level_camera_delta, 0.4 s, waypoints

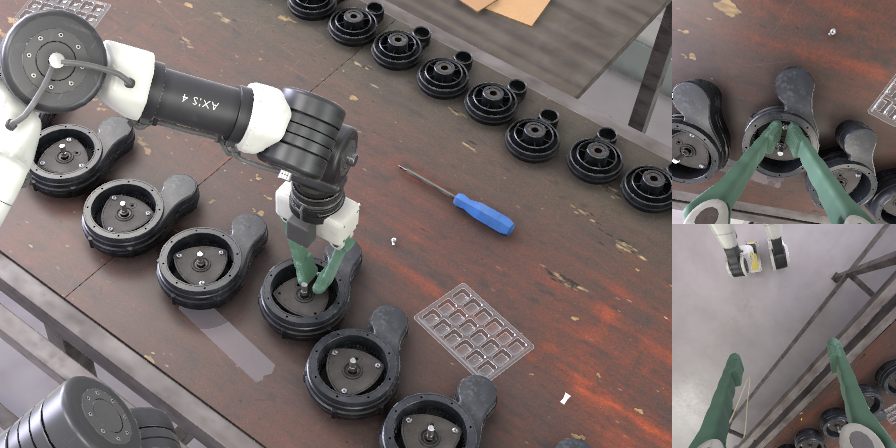R -129 1046 416, 0 100 0, -12 0 99, 124. L 9 1197 913, 0 100 0, 84 0 -55, 7. Camera 1241, 2 77 64, 100 -3 0

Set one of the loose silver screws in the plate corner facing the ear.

R500500500 L499504500500500500501
